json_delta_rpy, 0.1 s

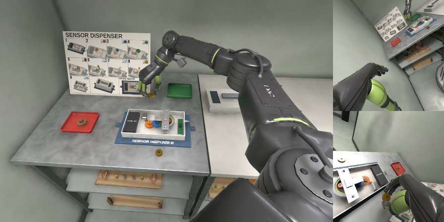R 563 -312 905, 2 1 -100, 16 99 1, 19, tips 15 29 124, 24 63 125, 6 64 125, -10 42 58, -22 41 53. L 268 414 1075, 0 0 -100, -85 53 0, 96, tips 15 12 123, 21 -106 124, 4 -106 125, -13 -107 122, -28 -104 102. Base. Head -36 45. Camera 87 -47 1344, 57 -41 -71, -59 -81 0

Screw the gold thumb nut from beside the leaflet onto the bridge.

{"right": {"position": {"x": -7.4, "y": -1.2, "z": 0.0}, "rotation": {"roll": 0.1, "pitch": 0.0, "yaw": 8.1}, "grip": 0.05}}
